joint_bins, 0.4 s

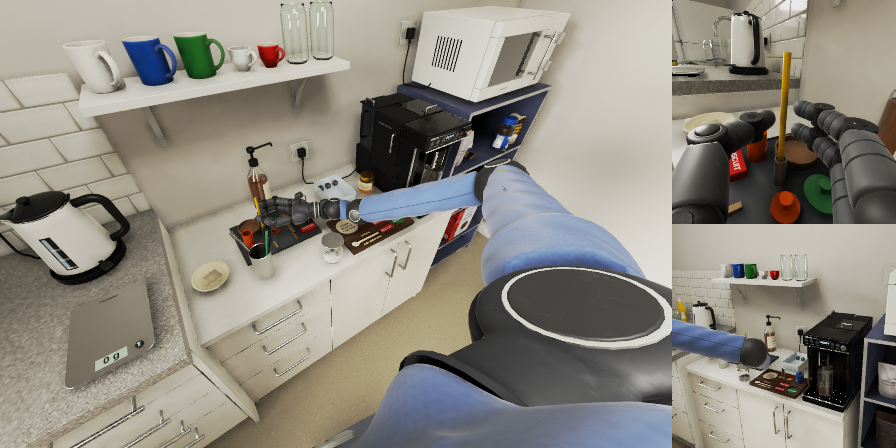R joints 58 60 -93 92 20 31 160, 859 -235 114, 49 87 -2, 87 -49 0, 20, tips 0 -22 177, 15 21 178, -15 20 178. Torso joints 724. Base. Head -34 44. Camera 124 -55 744, 59 -41 -69, -57 -82 0

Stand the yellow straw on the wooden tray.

128 128 128 128 128 128 128 18 128 131 128 128 124 128 128 125 128 128 128 128 128 128 128
